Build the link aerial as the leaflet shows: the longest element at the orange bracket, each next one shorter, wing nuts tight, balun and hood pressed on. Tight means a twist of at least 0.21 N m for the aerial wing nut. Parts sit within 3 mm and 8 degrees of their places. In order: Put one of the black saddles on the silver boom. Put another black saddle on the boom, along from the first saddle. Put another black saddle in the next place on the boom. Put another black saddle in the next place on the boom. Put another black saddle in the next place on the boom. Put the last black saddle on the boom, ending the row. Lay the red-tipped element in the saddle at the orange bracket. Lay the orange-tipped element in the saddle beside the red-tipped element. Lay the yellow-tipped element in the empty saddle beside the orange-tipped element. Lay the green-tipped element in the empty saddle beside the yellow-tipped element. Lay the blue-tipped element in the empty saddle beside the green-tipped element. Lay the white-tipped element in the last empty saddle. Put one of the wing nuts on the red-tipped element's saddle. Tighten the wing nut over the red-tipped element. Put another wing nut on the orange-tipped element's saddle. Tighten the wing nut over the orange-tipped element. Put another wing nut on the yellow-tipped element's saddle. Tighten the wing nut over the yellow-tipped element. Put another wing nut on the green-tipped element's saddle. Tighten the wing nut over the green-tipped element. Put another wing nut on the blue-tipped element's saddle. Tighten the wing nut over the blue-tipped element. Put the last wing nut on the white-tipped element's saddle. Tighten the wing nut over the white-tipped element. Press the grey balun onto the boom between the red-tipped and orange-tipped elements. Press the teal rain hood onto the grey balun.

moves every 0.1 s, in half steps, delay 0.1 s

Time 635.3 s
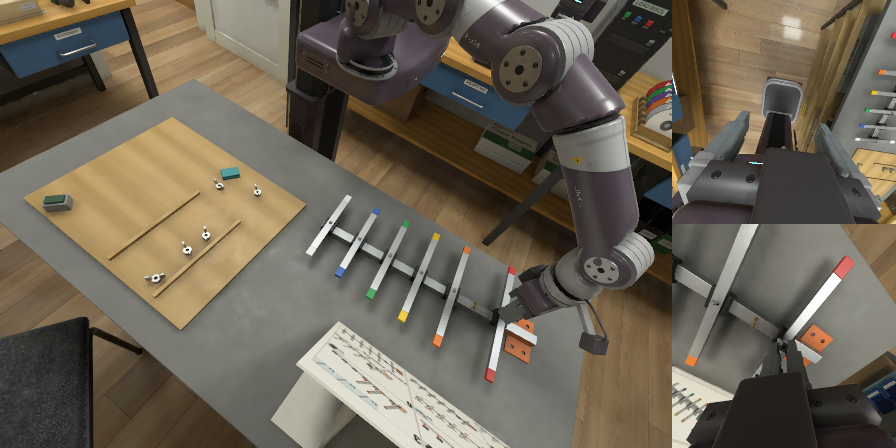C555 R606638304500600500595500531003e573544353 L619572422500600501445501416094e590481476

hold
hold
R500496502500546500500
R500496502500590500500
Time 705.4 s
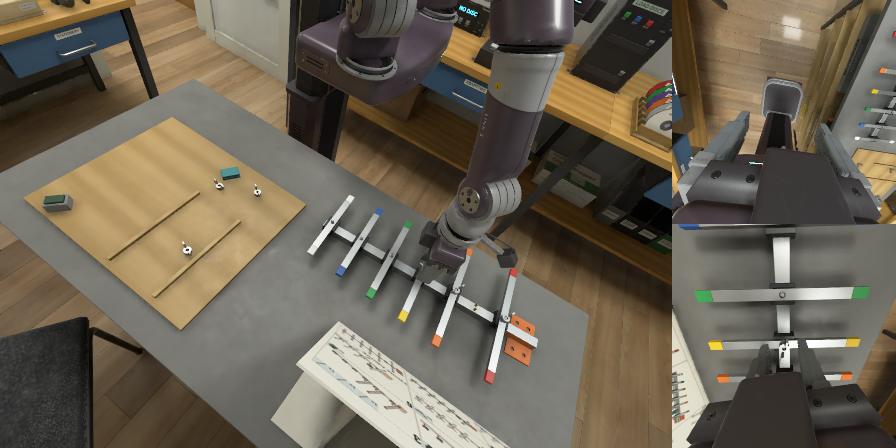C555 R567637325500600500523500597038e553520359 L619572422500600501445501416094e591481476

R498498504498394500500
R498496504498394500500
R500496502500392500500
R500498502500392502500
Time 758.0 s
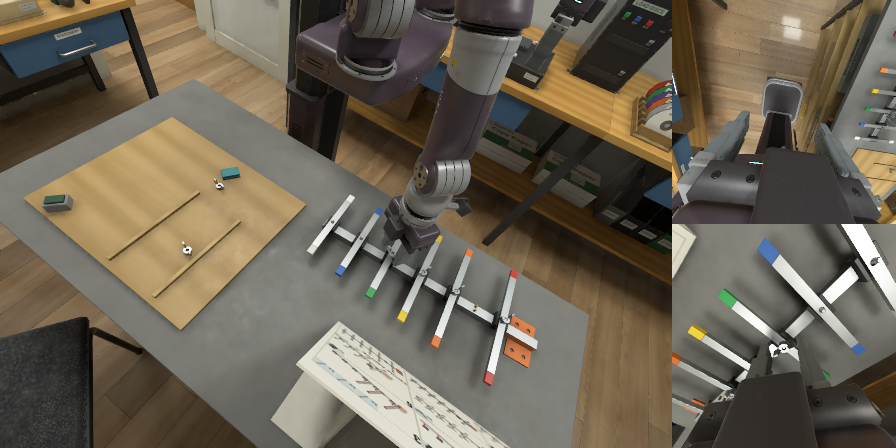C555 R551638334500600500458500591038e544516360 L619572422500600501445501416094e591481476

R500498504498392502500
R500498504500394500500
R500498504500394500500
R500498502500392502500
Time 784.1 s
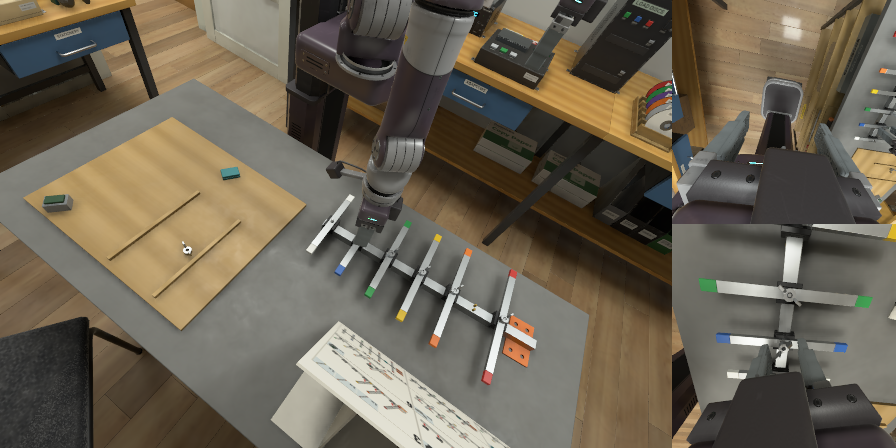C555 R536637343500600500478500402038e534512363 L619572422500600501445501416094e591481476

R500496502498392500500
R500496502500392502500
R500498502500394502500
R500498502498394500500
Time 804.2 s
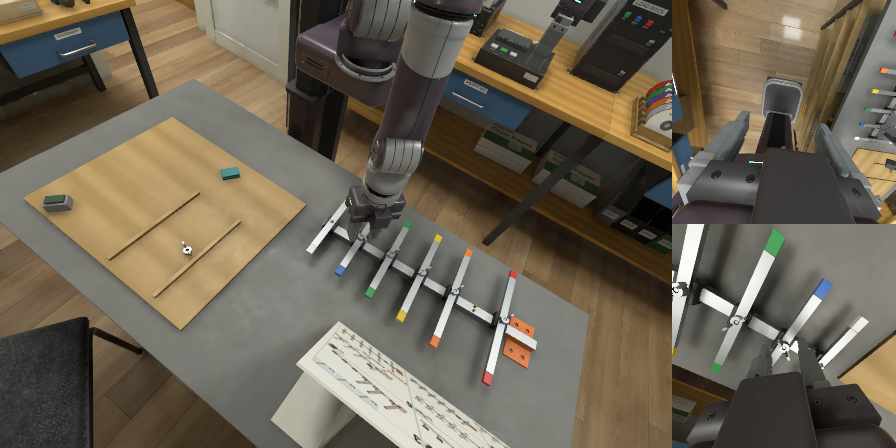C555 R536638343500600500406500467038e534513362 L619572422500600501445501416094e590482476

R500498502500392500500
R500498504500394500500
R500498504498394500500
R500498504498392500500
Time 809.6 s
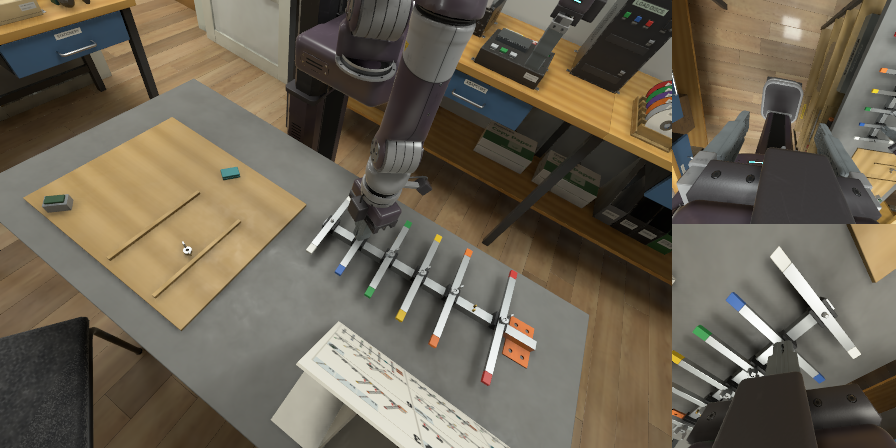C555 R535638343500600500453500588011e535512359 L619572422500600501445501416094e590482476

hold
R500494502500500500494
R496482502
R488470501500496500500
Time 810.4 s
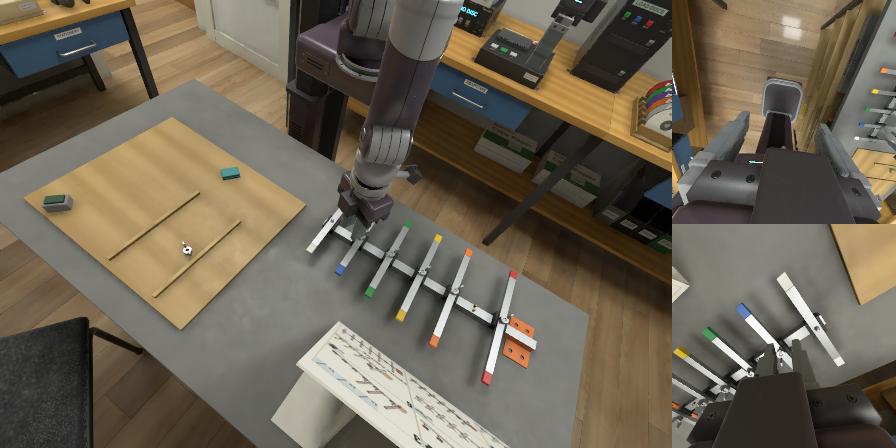C555 R530633342500600500445500583023e528508361 L619572422500600501445501416094e590482476

R401498488500436502500
R401498488500436502500
R401498488500436502500
R401498488500436504500
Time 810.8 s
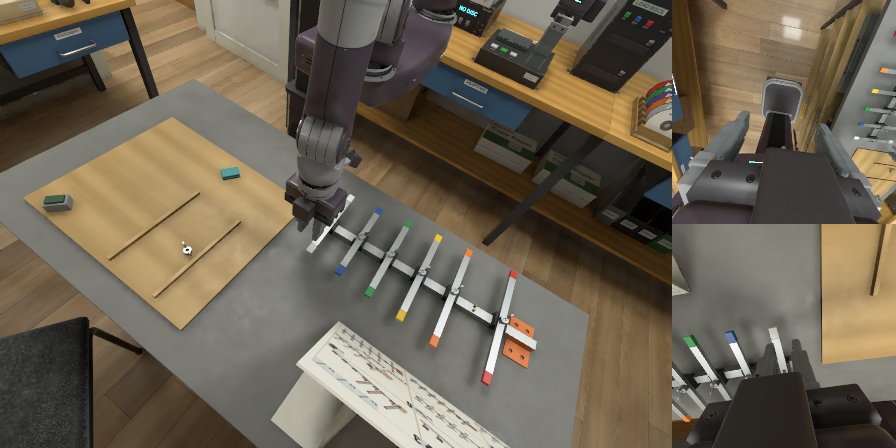C555 R506633339501600500411501546023e513509362 L619572422500600501445501416094e590482476

R401498488498436504500
R401500486498436502500
R401500486500436502500
R401498488500436504500
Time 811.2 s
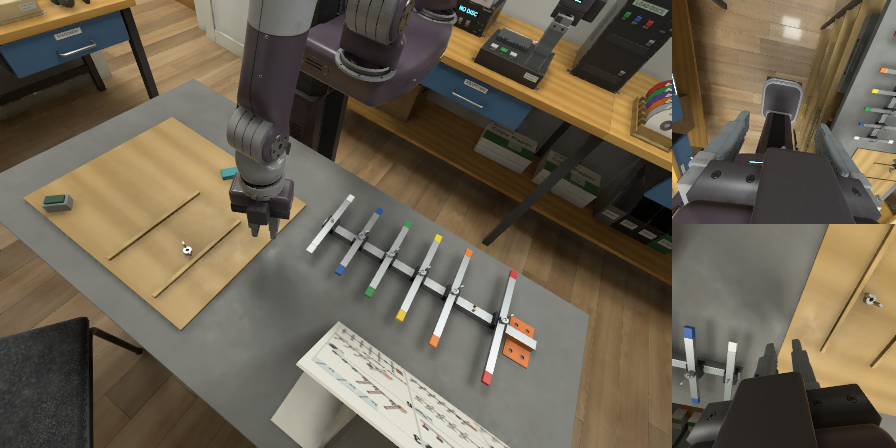C555 R484633335502600500400502499023e499513363 L619572422500600500445500416094e590482476

R401498486500436504500
R405502486500438504500
R413510489500446502500
R426516492500458502500
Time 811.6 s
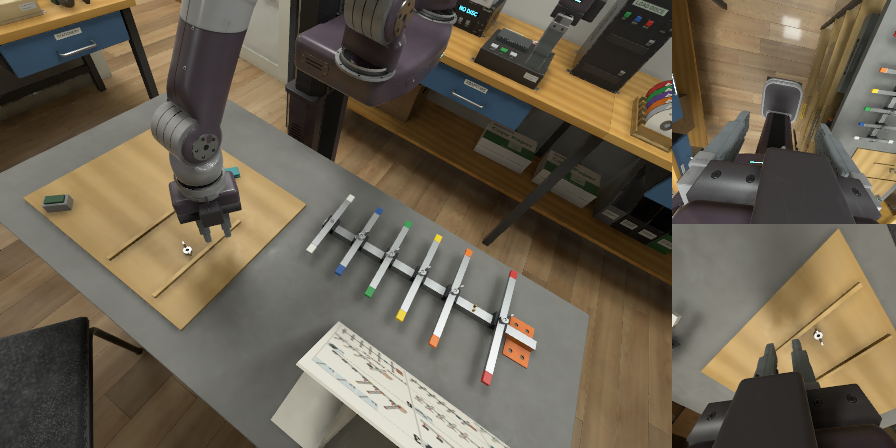C555 R463633332501600500412501453023e488519364 L619572422500600500445500416094e590482476

R448524494498472504500
R474526496498486504500
R490518499500494502500
R498508500
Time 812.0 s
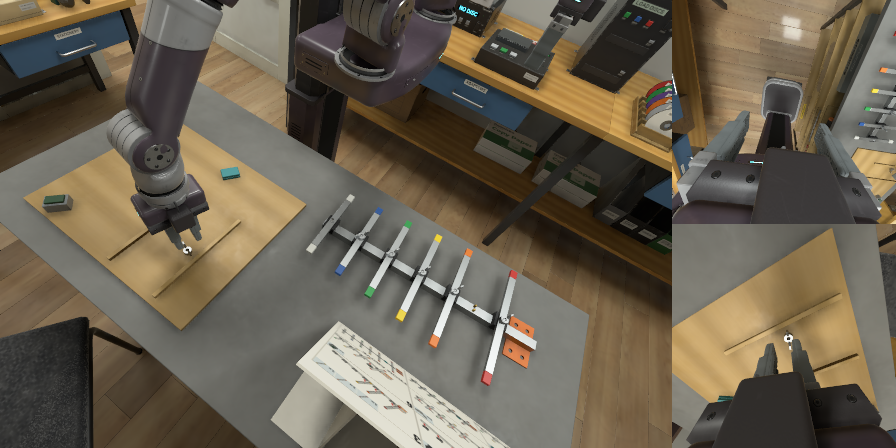C555 R452638331501600500424501435023e482526364 L619572422500600500445501416094e590482476

hold
R502500502
hold
hold
hold
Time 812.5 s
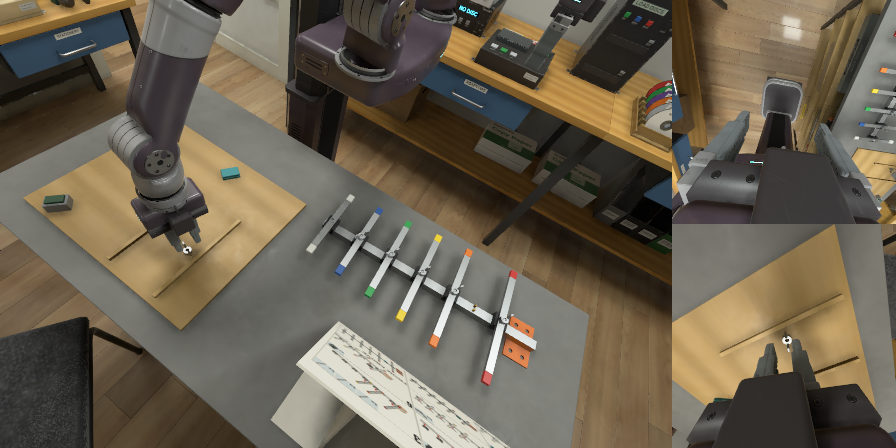C555 R451639331500600500425500434023e481528363 L619572422500600501445501416094e590482476

hold
R502498500
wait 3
R498498498
R494500496
R496508498
R500516500
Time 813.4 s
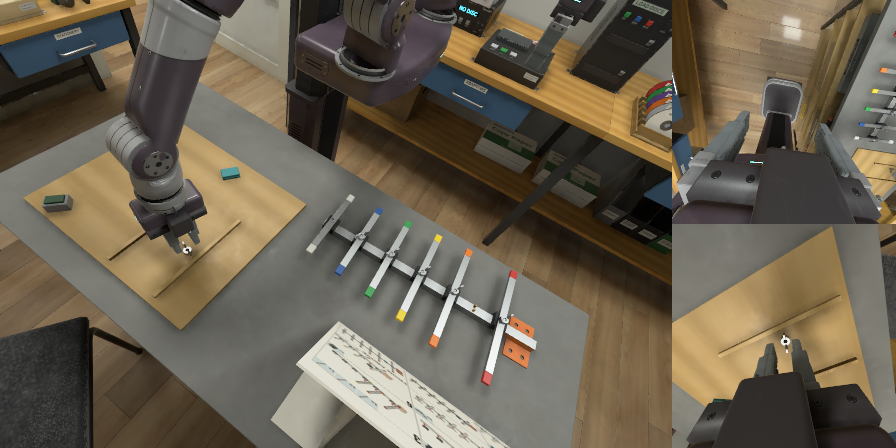C555 R451640330500600500425500434023e481529363 L619572422500600501445501416094e590482476

R502520502
R502520502
R500512502
R500504502
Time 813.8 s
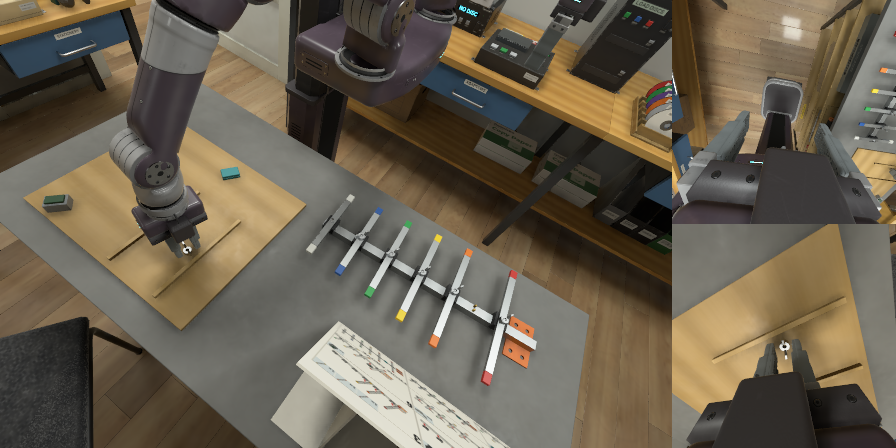C555 R451643330500600500425501434023e480532362 L619572422500600501445501416094e590482476

hold
hold
R502498500500500500477
hold
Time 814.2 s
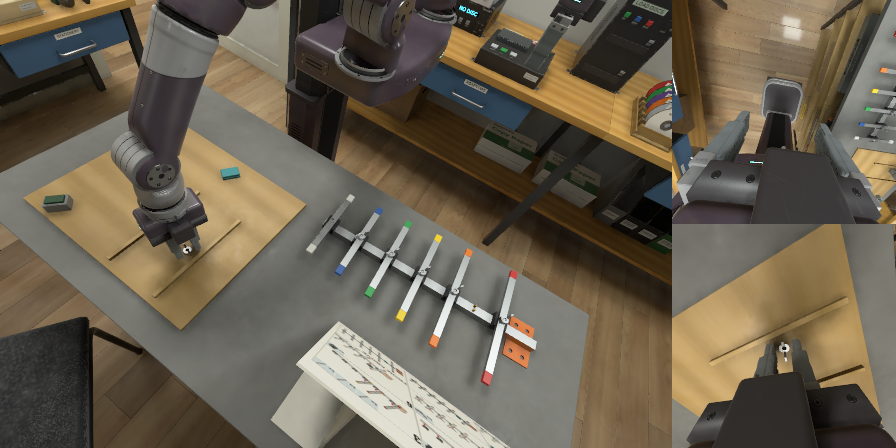C555 R450645330500600500425500434023e480533362 L619572422500600501445501416094e590482476

hold
hold
R502496502
R502480502
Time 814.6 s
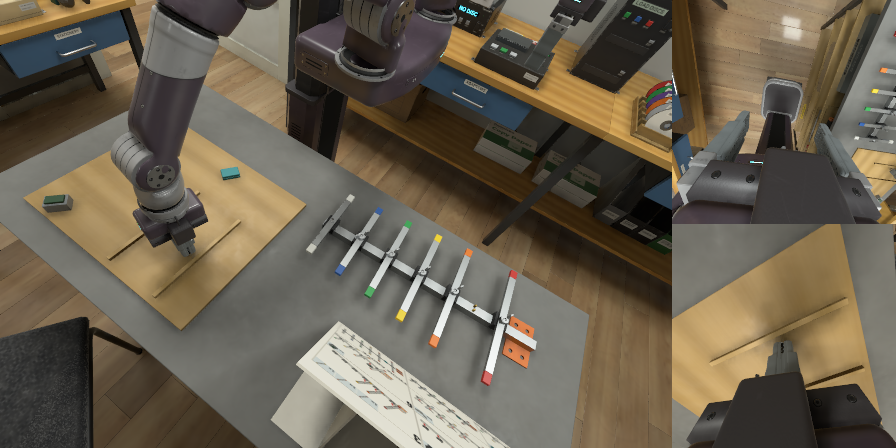C555 R451645330500600500425500434002e480533362 L619572422500600501445501416094e590482476

R504460502500502500500
R517442507500510500500
R537434515500518500500
R554450521500526500500
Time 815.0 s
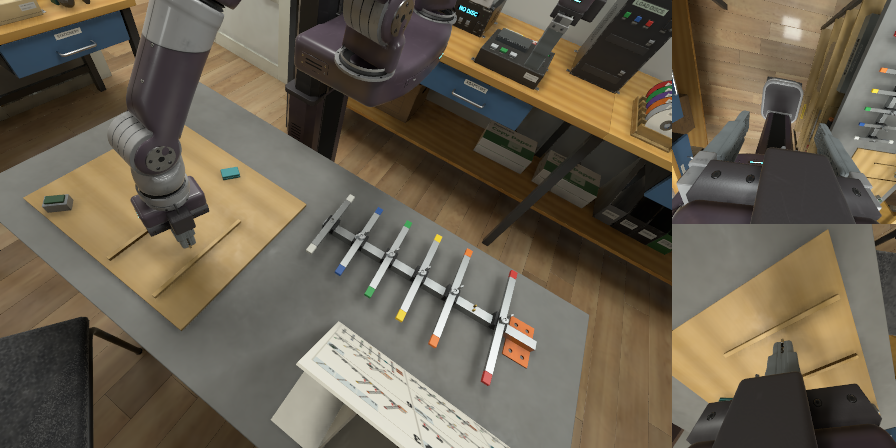C555 R453636330500600500421500438002e482526364 L619572422500600501445501416094e590482476

R564474523500534498500
R570488524500538498500
R572496524502538498500
R572498524502536498500
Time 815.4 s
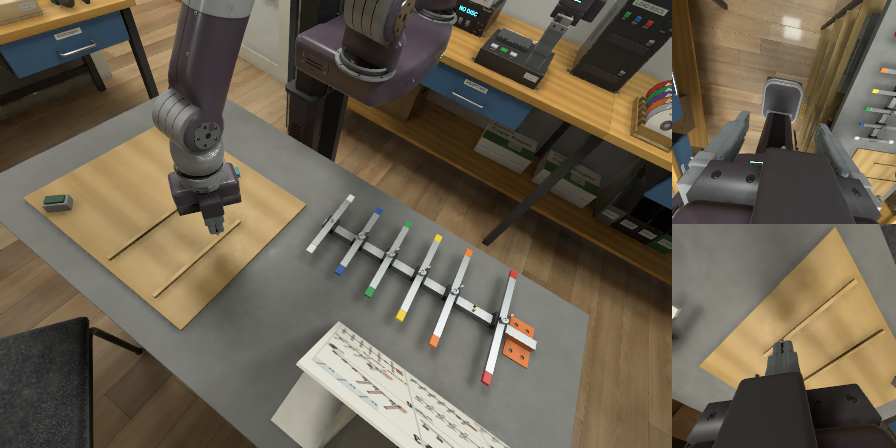C555 R467630335499600499408499460002e490515366 L619572422500600501445501416094e590482476

R572500526500536498500
R572500526500538498500
R572498524500538498500
R572498526500536498500
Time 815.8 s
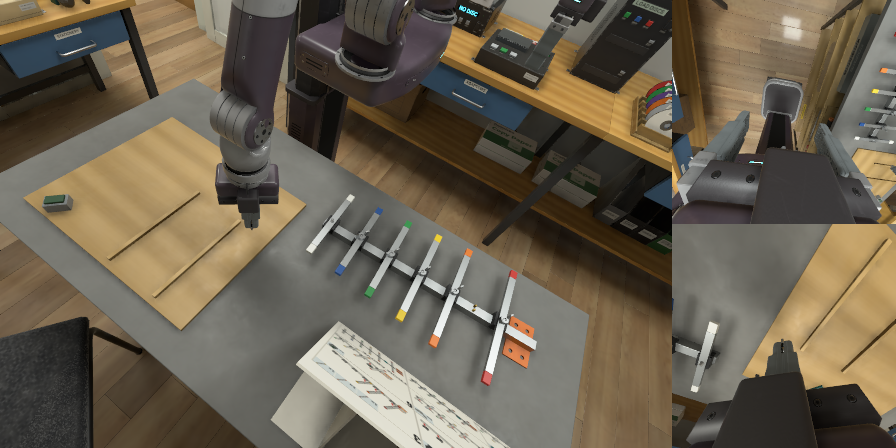C555 R482630340499600500401499487002e498510367 L619572422500600501445501416094e590482476

R572500526500536498500
R572500524500538498500
R574500526500538498500
R572500526500536498500
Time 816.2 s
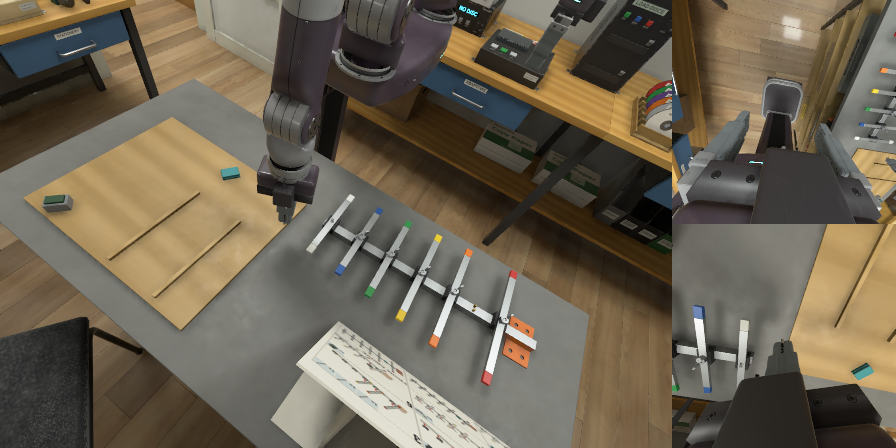C555 R498630345499600500401499515002e507507367 L619572422500600501445501416094e590482476

R572500526500536498500
R572502524500534498500
R568506524500532498500
R555512519500522498500
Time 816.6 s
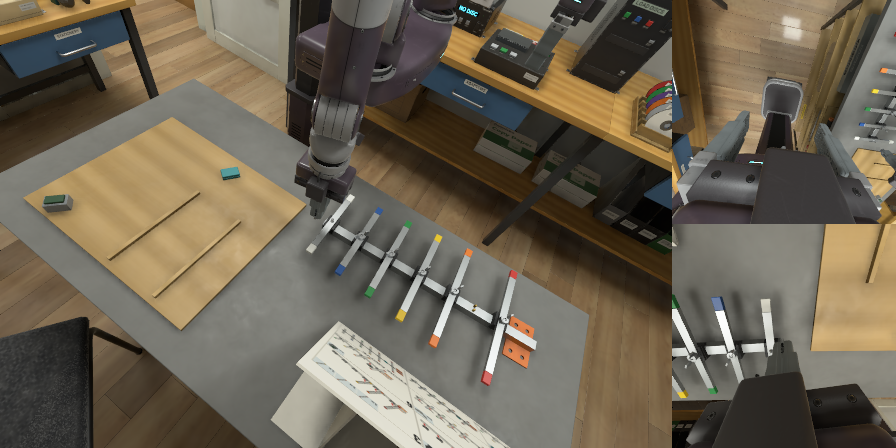C555 R513631350499600500409499540002e517505367 L619572422500600501445501416094e590482476

R537516513500512498500
R519514508
R506506504
hold
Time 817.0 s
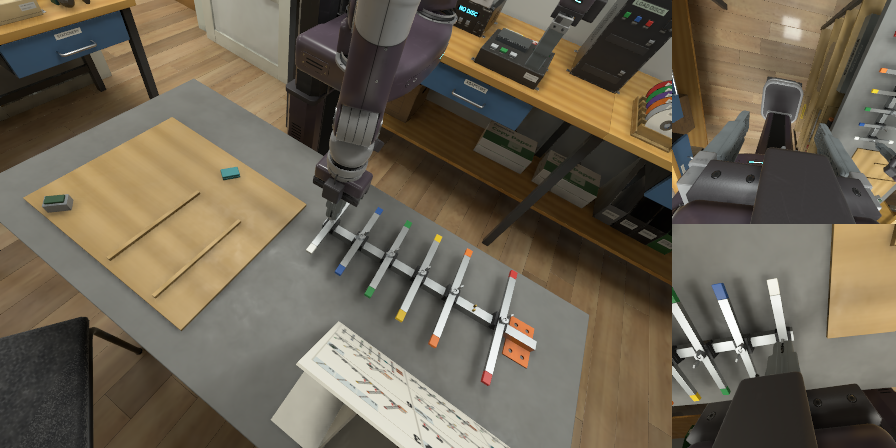C555 R520634352500600500412500548002e522507365 L619572422500600501445501416094e590482476

R500498502
hold
hold
R500500502
R502502504e501506506 Le500498500
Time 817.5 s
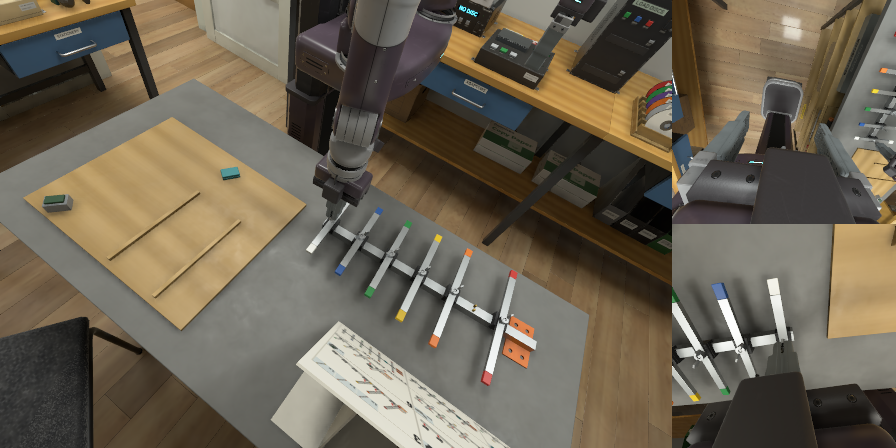C555 R520634352500600500412500548002e522507364 L619572422500600501445501416094e590482476

R503506506e503508508 Le500496500
R504506504e504506502
R502506502e502508502 Le500498500
R500506502e500506502
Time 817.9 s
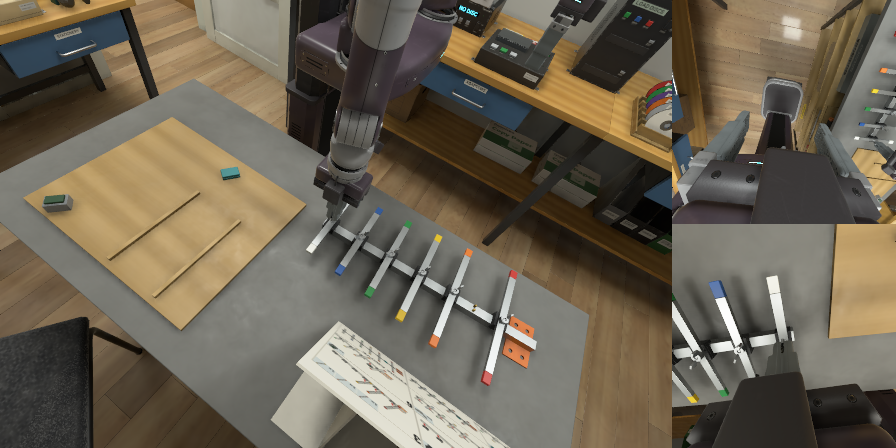C555 R521635352500600500412500548002e523509365 L619572422500600501445501416094e591481476

R500508502e500510502 Le500498500
R500512502e500510500
R500498500
R500492500
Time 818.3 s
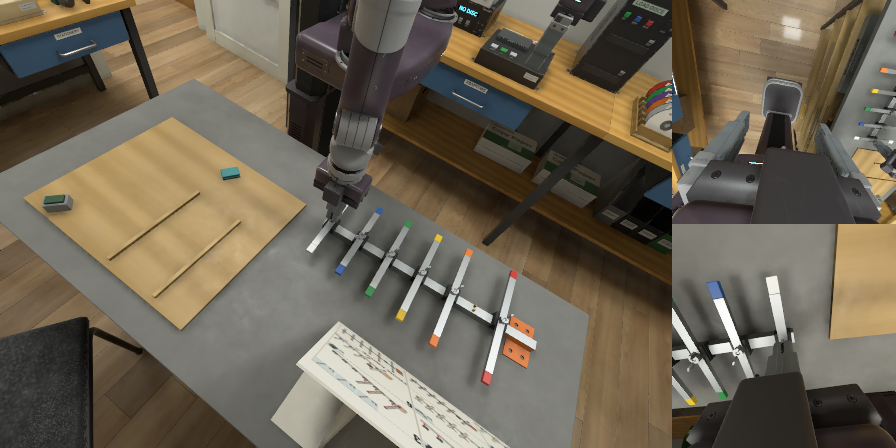C555 R521636353500600500412500548002e523511366 L619572422500600500445501416094e591481476

hold
hold
hold
hold
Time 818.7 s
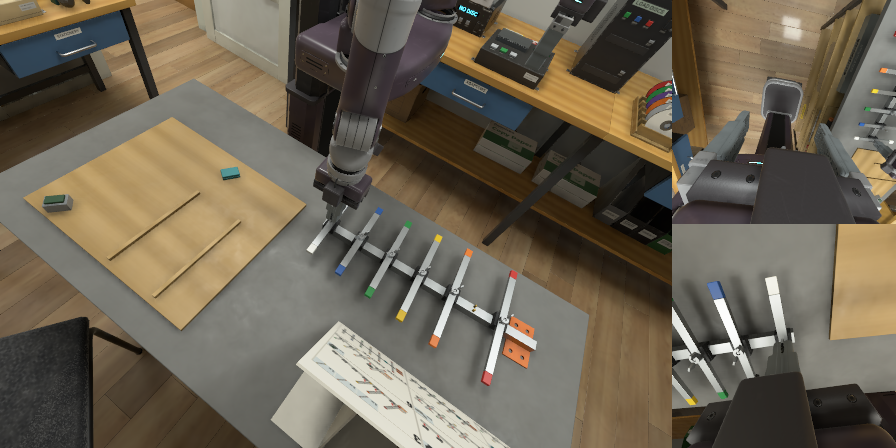C555 R521636352500600500412500548002e523510366 L619572422500600501445501416094e591481476

hold
R500496502
R502494504
R502496504
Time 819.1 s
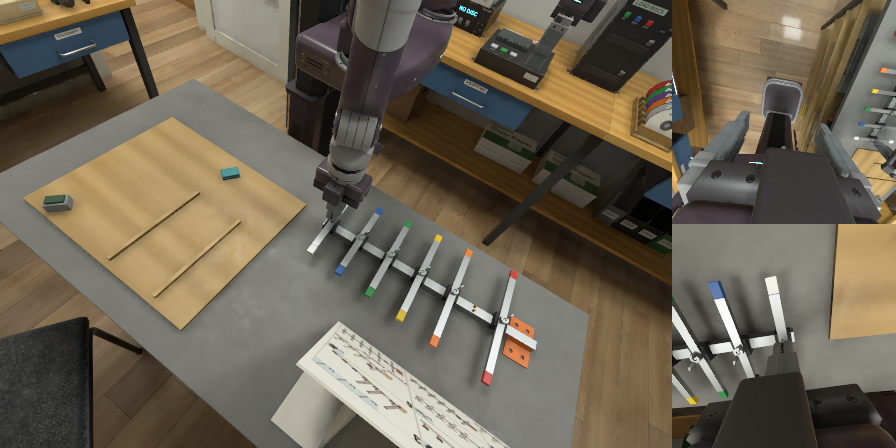C555 R521636352500600500412500548002e523510367 L619572422500600501445501416094e591481476

R500502504
R500504502
R500504502
R500508502
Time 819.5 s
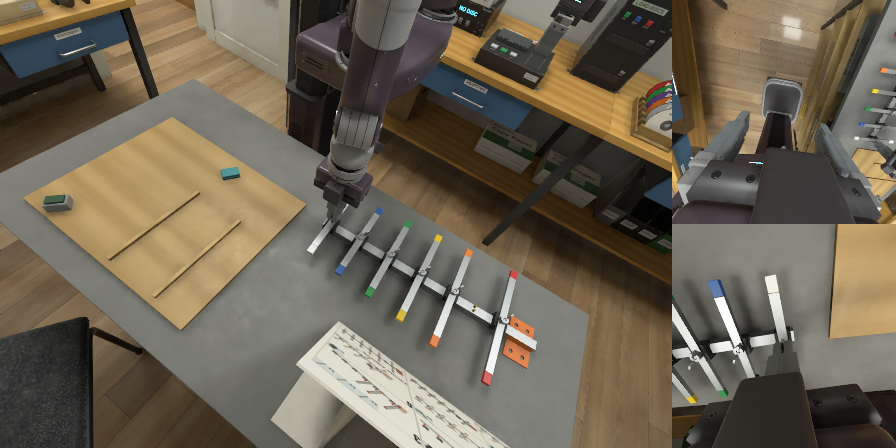C555 R521636353500600500412500548002e523510367 L619572422500600501445501416094e591481476

R500512502
R500498502
hold
hold
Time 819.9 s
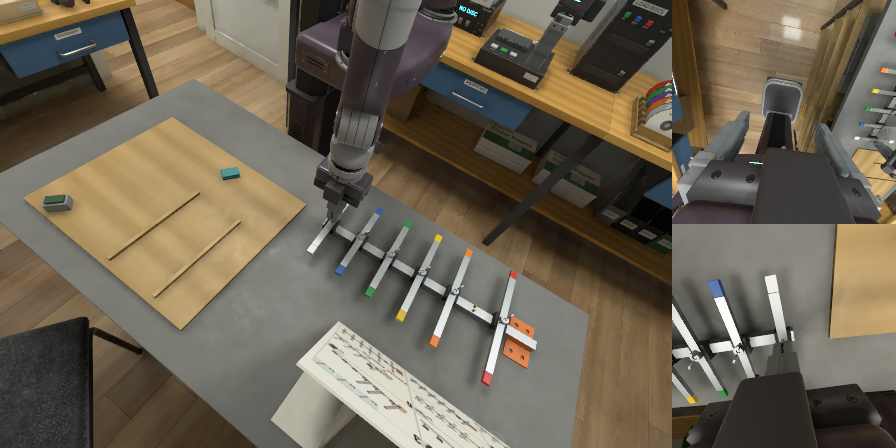C555 R521636353500600500412500548002e523510367 L619572422500600500445501416094e591481476

hold
hold
hold
hold
R500496502
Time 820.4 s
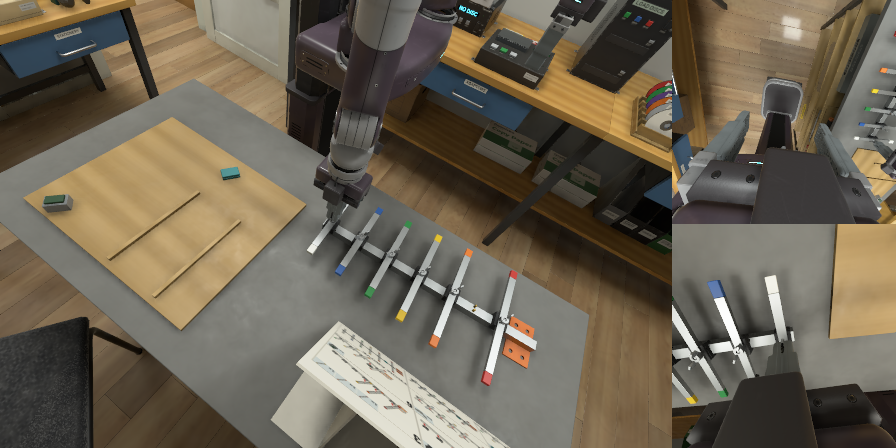C555 R521636352500600500412500548002e523510367 L619572422500600501445501416094e591481476

R500494502
R500498502
R500502502
R500504502
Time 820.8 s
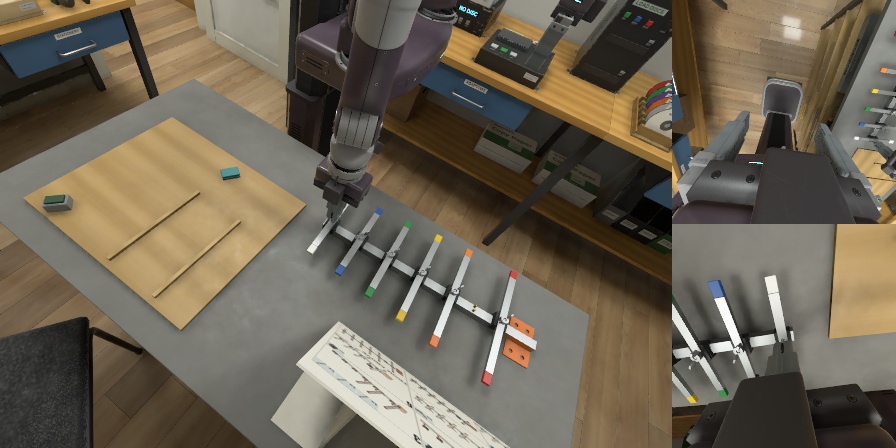C555 R521636353500600500412500548002e523509367 L619572422500600501445501416094e591481476

R500504502
hold
R502502502
R500496502
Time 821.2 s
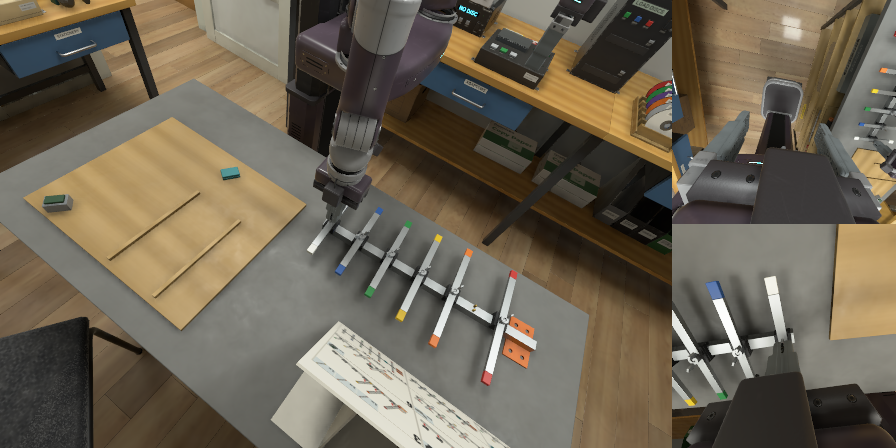C555 R521637352500600500412500548002e523510366 L619572422500600501445501416094e591481476

hold
hold
hold
hold
hold
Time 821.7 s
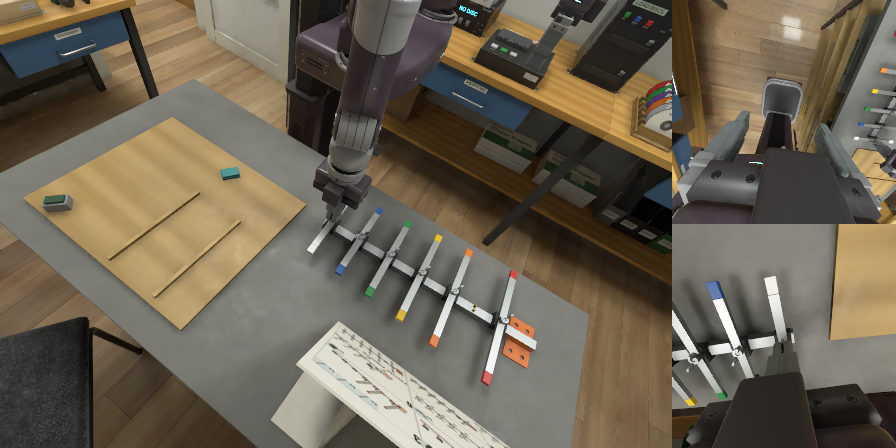C555 R521637352500600500412500548002e522510366 L619572422500600501445501416094e591481476

R502498502
R502500502
R502502502
R502506502
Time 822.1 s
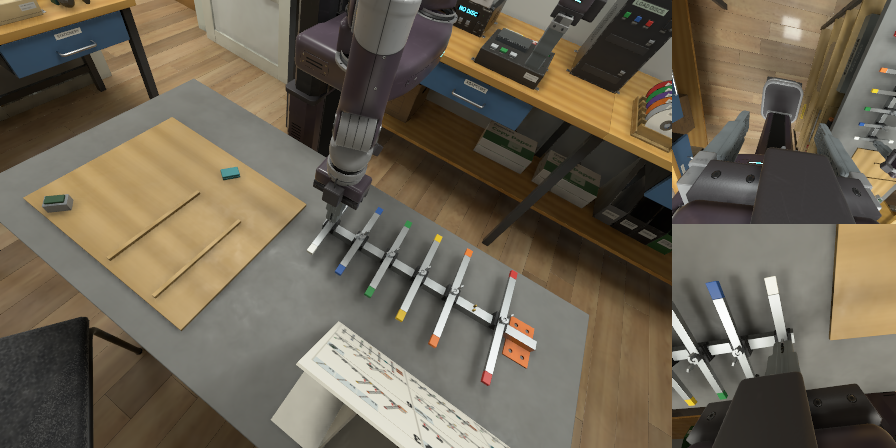C555 R521637352500600500412500548002e523510366 L619572422500600501445501416094e591481476

hold
hold
R502504502
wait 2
R500504500
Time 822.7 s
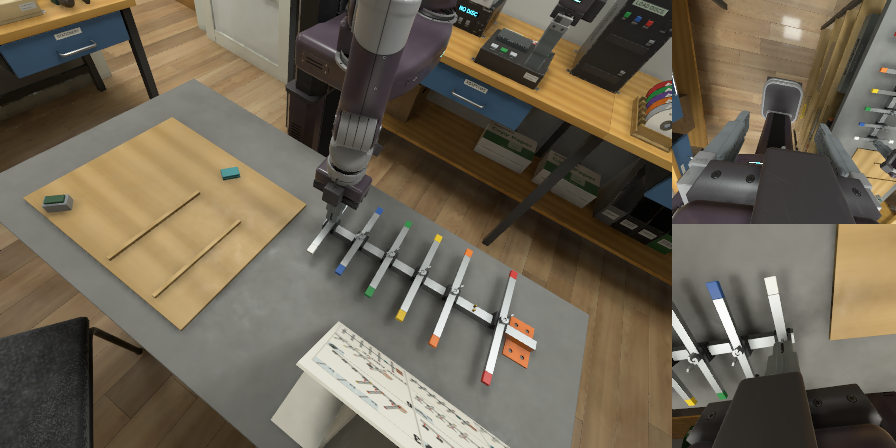C555 R521637352500600500412500548002e523511366 L619572422500600501445501416094e591481476

R500504502
R500502504
hold
R502504504
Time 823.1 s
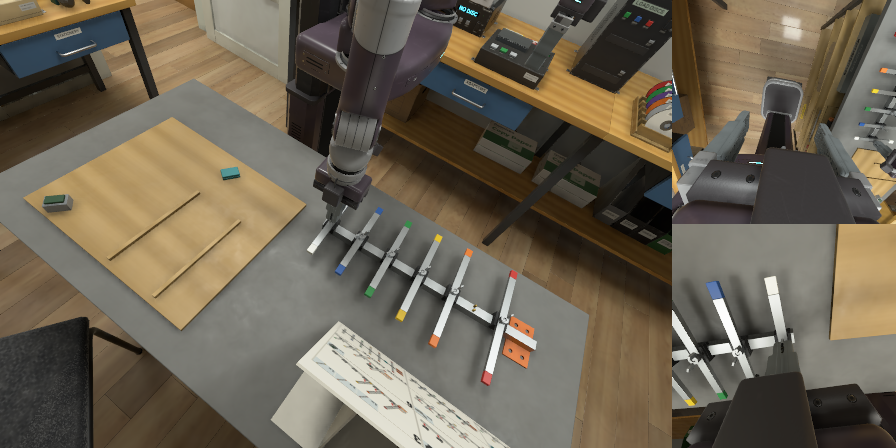C555 R521637352500600500412500548002e522511366 L619572422500600501445501416094e591481476

hold
R504504504
hold
hold
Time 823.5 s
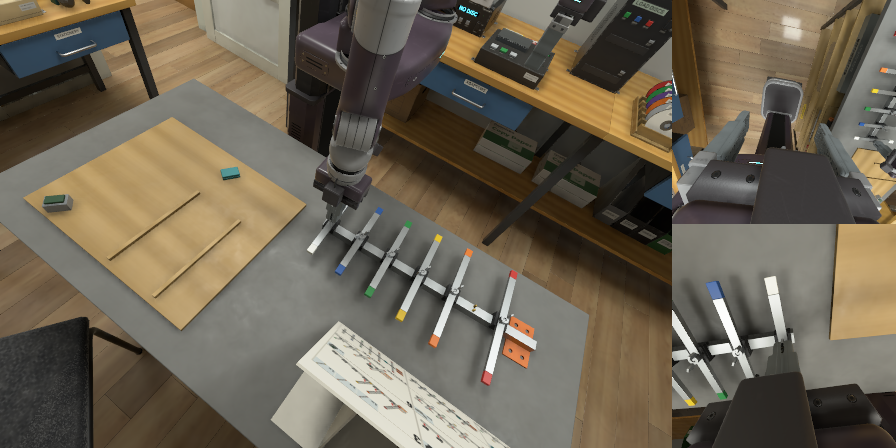C555 R521637352500600500412500548002e523510366 L619572422500600501445501416094e591481476

R506504502
R506504500
R502504500
R500504498
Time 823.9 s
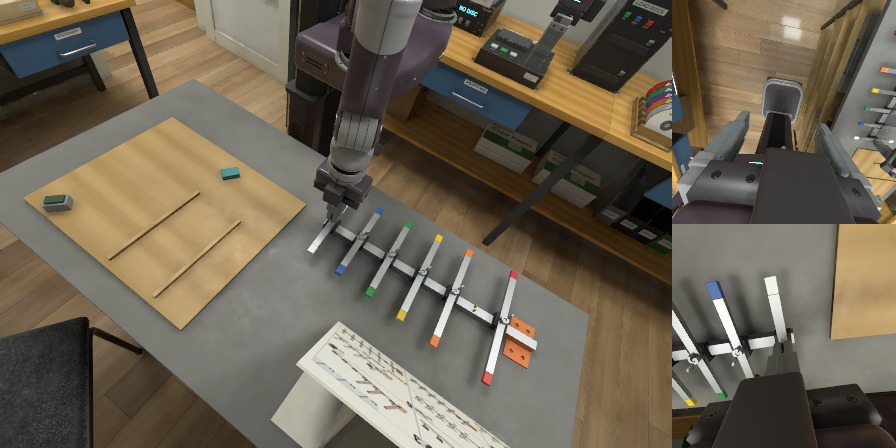C555 R521637352500600500412500548002e523511366 L619572422500600500445501416094e591481476

hold
R498502498
R494504496
R494504498
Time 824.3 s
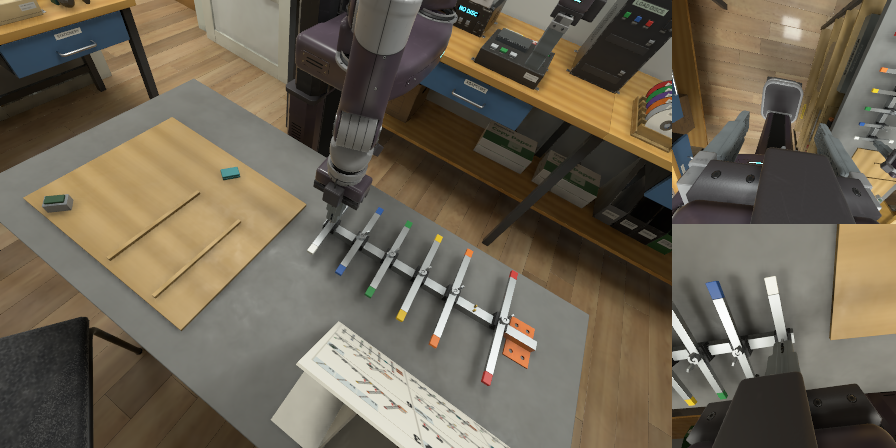C555 R521637352500600500412500548002e523511366 L619572422500600500445501416094e591481476

R496504504
R498504506
R497504510
R495504512
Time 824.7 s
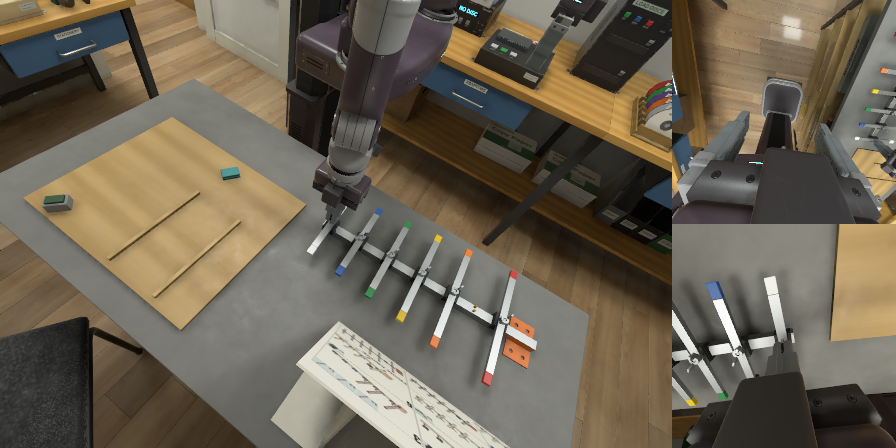C555 R520637352500600500412500548002e522511366 L619572422500600501445501416094e591481476

R497504514
R501504512
R503504510
R505504508
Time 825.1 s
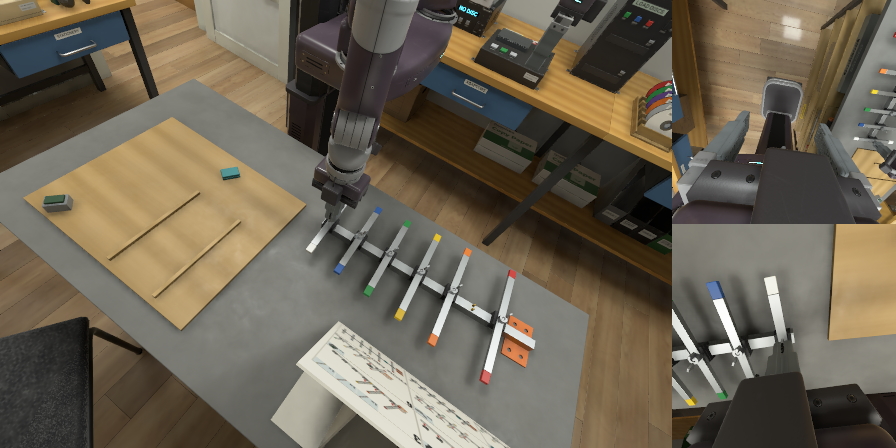C555 R520637353500600499412500548002e522510366 L619572422500600501445501416094e591481476

R507504509
R508504505
R508504501
R508504499
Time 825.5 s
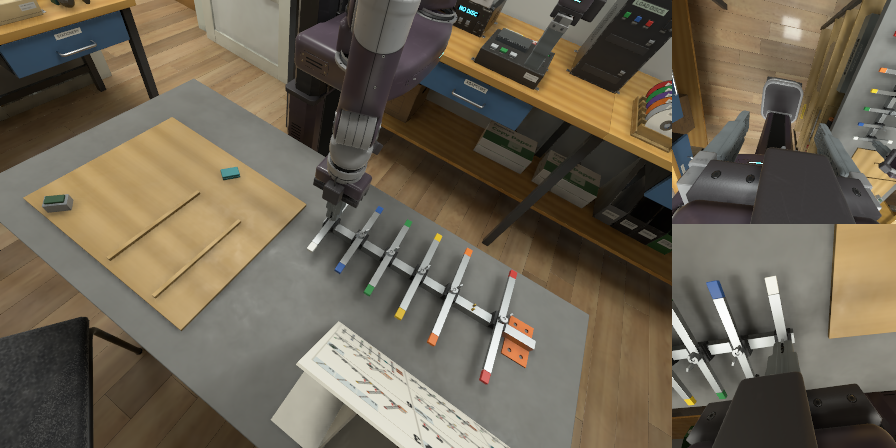C555 R521637353500600500412500548002e523510366 L619572422500600500445501416094e591481476

R508502497
R504504494
R503504492
R501502492
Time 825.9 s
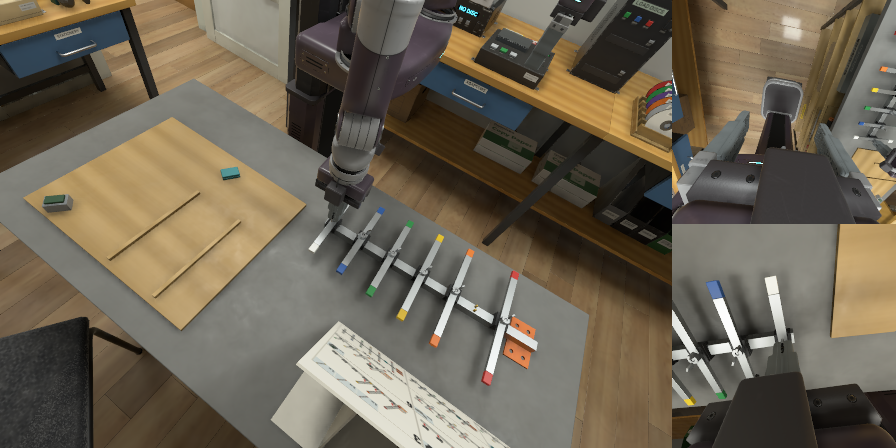C555 R521637353500600500412500548002e523510366 L619572422500600500445501416094e591481476

R499502492
R497504494
R496504496
hold
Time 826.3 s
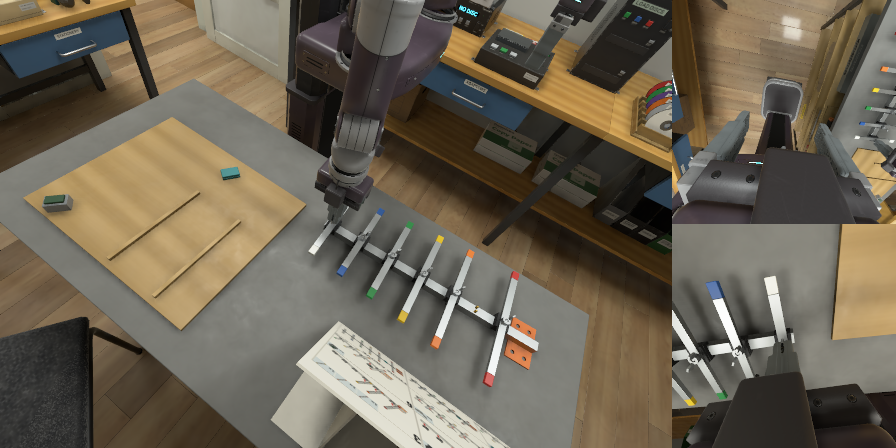C555 R521637352500600500412500548002e523511365 L619572422500600500445500416094e591481476

R494504498
R492502497
hold
R494504503
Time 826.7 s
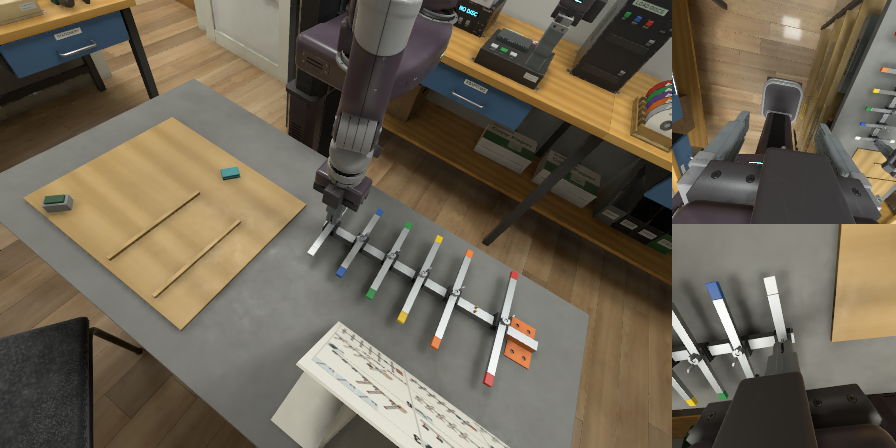C555 R521637351500600500412500548002e522511365 L619572422500600501445501416094e591481476

R494504505
R495504508
R495504510
R495504512
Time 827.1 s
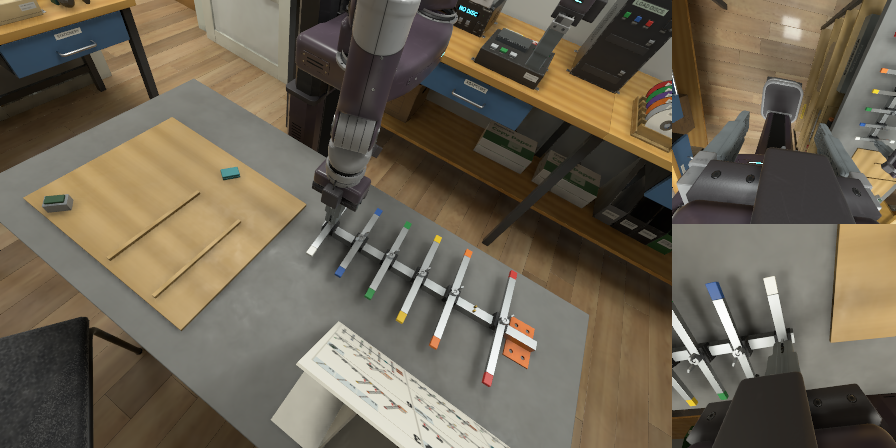C555 R520637351500600500412500548002e522511366 L619572422500600501445501416094e591481476

R495504512
R497504510
R499504510
R501504510
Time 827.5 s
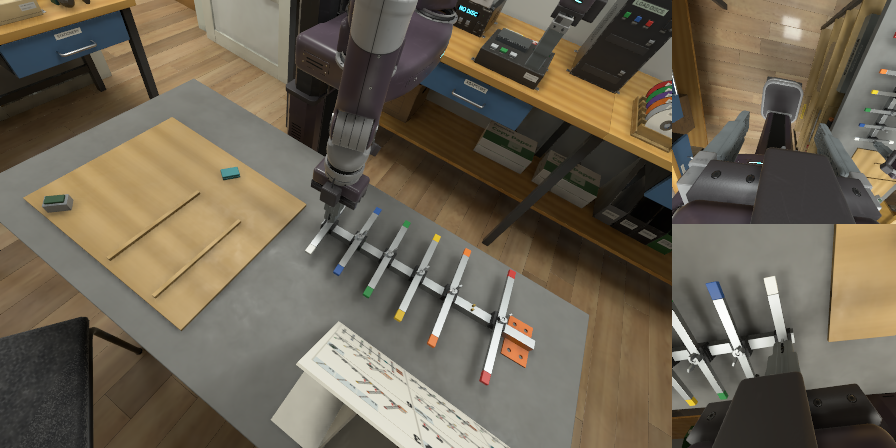C555 R520637352500600500412500548002e522511366 L619572422500600501445501416094e591481476

hold
R501504512
R503504514
R505504512
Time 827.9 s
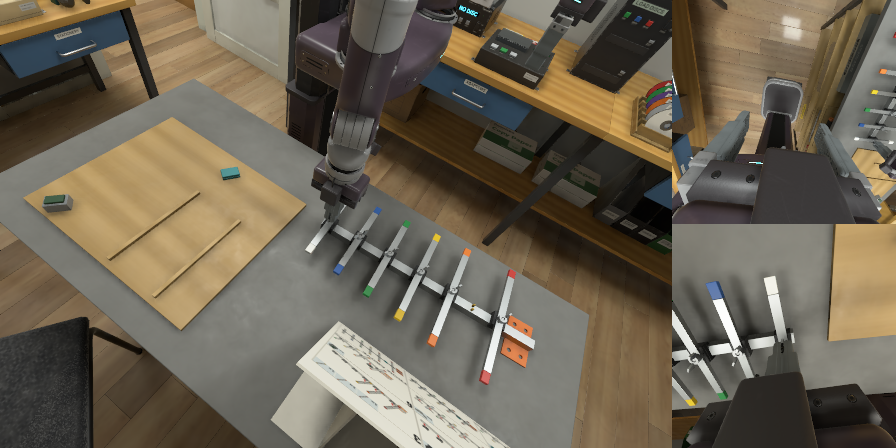C555 R520637353500600500412500548002e522510366 L619572422500600501445501416094e591481476

hold
R503502506
R506502504
R508504503
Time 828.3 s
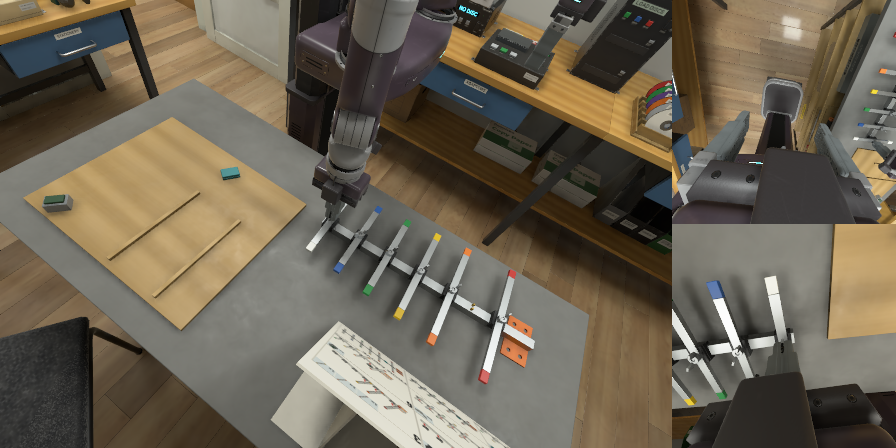C555 R520637353500600500412500548002e522510366 L619572422500600501445501416094e591481476

hold
R508502501
R508502499
R506502497
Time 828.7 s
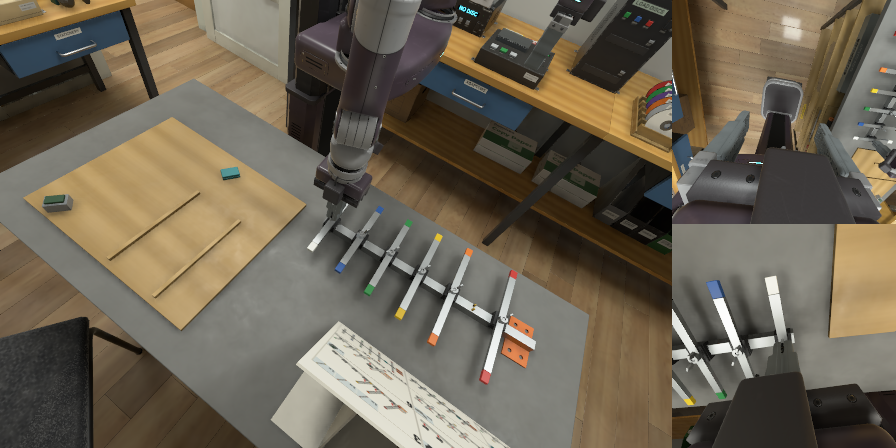C555 R521637353500600500412500548002e523510366 L619572422500600500445501416094e591481476

R504504494
hold
R502502494
R503502492
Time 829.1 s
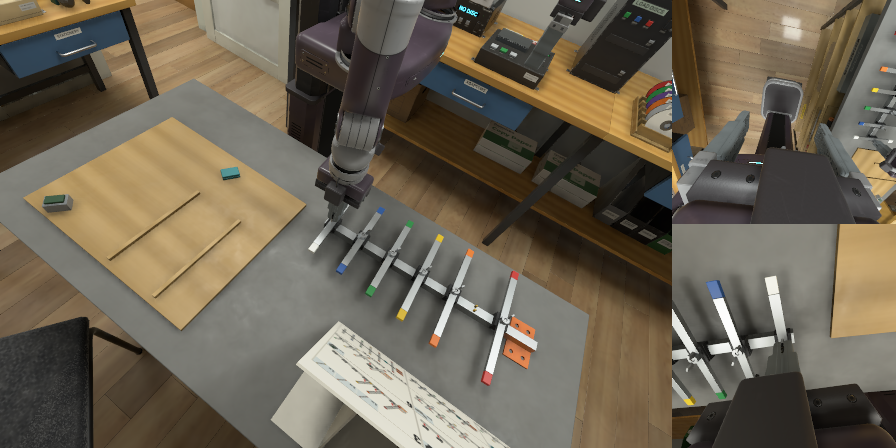C555 R521637353500600500412500548002e523511366 L619572422500600500445501416094e591481476

R501502492
R500504494
hold
R498502496
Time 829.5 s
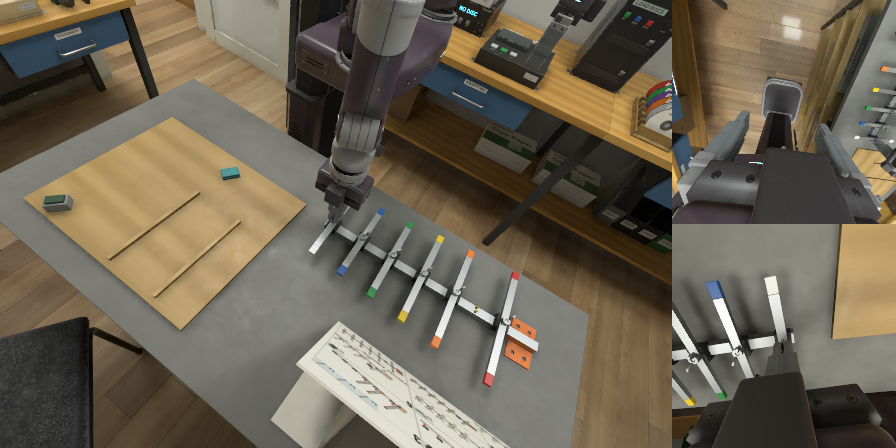C555 R521637352500600500412500548002e523511365 L619572422500600500445501416094e591481476

R496502496
R496504496
R496504496
R494502498
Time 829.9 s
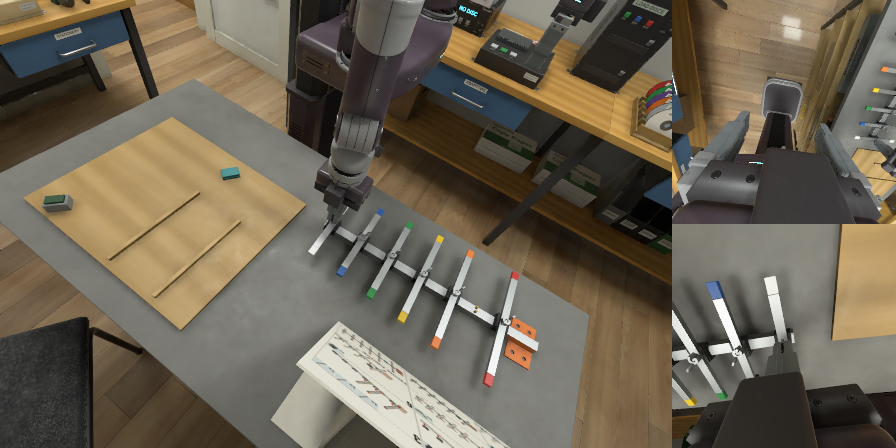C555 R521637352500600500412500548002e523511365 L619572422500600500445501416094e591481476

R494502501
hold
R496504504
R494504505
